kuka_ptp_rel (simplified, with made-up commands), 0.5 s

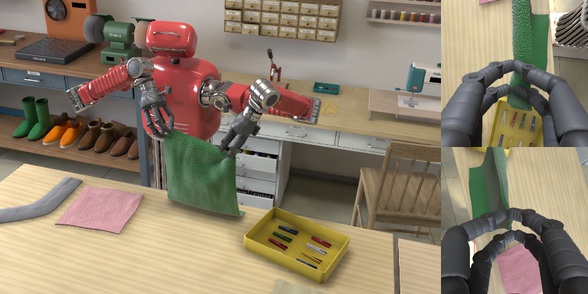R joints 96 -3 -59 95 75 -88 91, 432 217 310, 25 56 -79, 96 -2 29, 0, tips 17 -18 145, 18 -1 144, -18 4 147, -18 -5 148. L joints -9 94 42 100 121 -98 26, 407 453 292, 20 -41 -89, -98 -11 -17, 0, tips 18 4 146, 18 -5 147, -18 -12 144, -18 5 143. Torso joints 397. Camera 1613 1100 1074, -76 -43 -49, -50 87 2

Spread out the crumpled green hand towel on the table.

R: PTP_REL {A1 -1.80, A2 0.70, A3 -1.62, A4 -0.49, A5 -2.54, A6 2.09, A7 -1.86}
R: GRIP(0.0)
L: PTP_REL {A1 -1.92, A2 0.54, A3 -1.68, A4 -0.32, A5 -1.06, A6 4.15, A7 -2.22}
